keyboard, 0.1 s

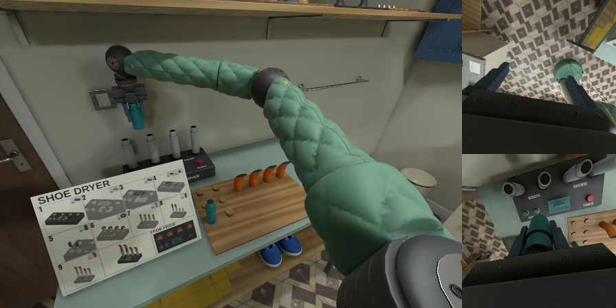R -371 307 738, -4 100 8, 90 0 44, 40. L -832 125 -110, 0 100 0, 81 0 58, 110. Base. Head -35 33. Camera 663, 0 54 84, 100 -1 0

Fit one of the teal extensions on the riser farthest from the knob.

R> a22 f5 w10 x11
